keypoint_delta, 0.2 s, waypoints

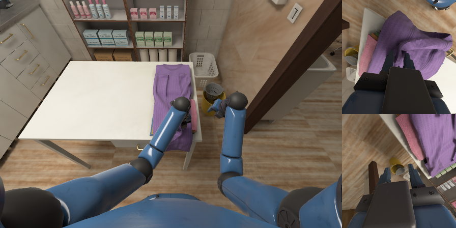R 239 641 458, -10 91 41, -85 -29 44, 51. L 55 718 410, 3 100 6, -95 4 -30, 30. Base. Head 0 55. Camera 1582, 0 82 57, 100 0 0

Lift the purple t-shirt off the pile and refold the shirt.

R500500500 L497486496504500506503497507 B500500500
